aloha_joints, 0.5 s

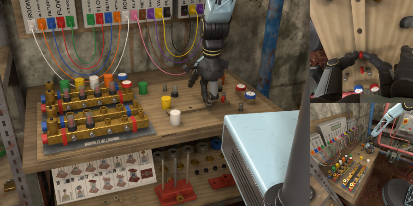R joints -15 51 -6 100 12 26 -7, 741 117 48, 6 1 -100, 99 12 6, 7, tips 0 -18 175, 30 114 166, 0 12 178, -30 115 164. Torso joints 589. Camera -328 396 630, 88 -7 -48, -9 -100 -2
[-0.254, 0.897, -0.113, 1.749, 0.206, 0.448, -0.114, 0.04, 0.000, -0.018, 0.175, 0.030, 0.114, 0.166, 0.000, 0.012, 0.178, -0.030, 0.115, 0.164, 0.589]

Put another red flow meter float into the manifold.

[-0.336, 0.817, -0.136, 1.787, 0.204, 0.492, -0.048, 0.00, 0.000, -0.010, 0.172, 0.030, 0.100, 0.174, 0.000, -0.001, 0.172, -0.030, 0.100, 0.174, 0.589]
